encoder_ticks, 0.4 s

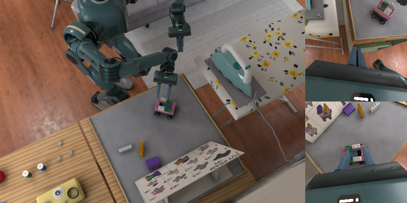R joints 115 23 -118 96 -97 102 136, 510 -217 127, 23 -63 -74, -94 -34 0, 38. L joints 73 48 -64 124 -108 69 23, 453 72 129, 42 -50 -75, -77 -63 -1, 3. Torso joints 237. Base. Camera 779 -800 1391, -21 38 -90, 86 51 1
3361,2312,706,3142,940,3206,3590,38,2884,2589,1318,3459,819,2838,2313,3,237,0,0,2048

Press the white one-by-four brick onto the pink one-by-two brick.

3410,2467,673,3303,819,3106,3434,37,2884,2589,1318,3459,818,2839,2314,7,237,0,0,2048
